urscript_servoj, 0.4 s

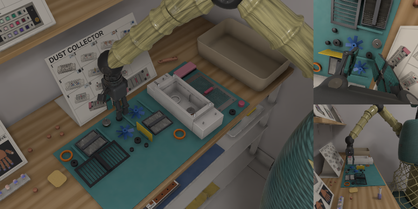R joints 128 -15 18 86 -8 -42 124, 786 84 103, -1 -1 -100, 100 -9 -1, 48. Torso joints 643. Base. Camera 82 604 1124, 45 -47 -76, -73 -69 0
servoj([2.2370, -0.2609, 0.3162, 1.5007, -0.1430, -0.7260, 2.1678])
rq_move(145)
set_torso([0.643])
set_base([0.000, 0.000, 0.0000])

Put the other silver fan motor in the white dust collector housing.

servoj([2.1278, -0.2595, 0.3699, 1.3586, -0.2628, -0.7739, 2.2654])
set_torso([0.644])
set_base([0.000, 0.000, 0.0005])
